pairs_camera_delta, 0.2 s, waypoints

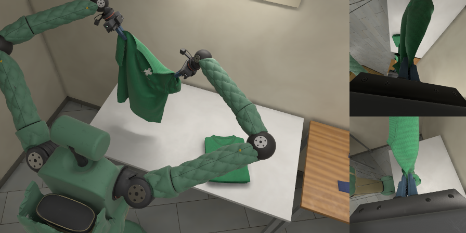R 13 -223 1570, -59 27 76, 39 -73 56, 4. L -262 -417 1539, 49 66 57, 33 -75 57, 3. Base. Camera 2609, 2 -60 -80

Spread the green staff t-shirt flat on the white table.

R: position x=+0 y=+42 z=+23 rotation rx=+2.1 ry=-3.8 rz=+5.2 grip=-3 | L: position x=+43 y=-2 z=-28 rotation rx=-1.7 ry=+3.6 rz=-2.7 grip=-1 | base forward=+1 left=+0 turn_left=+0.0
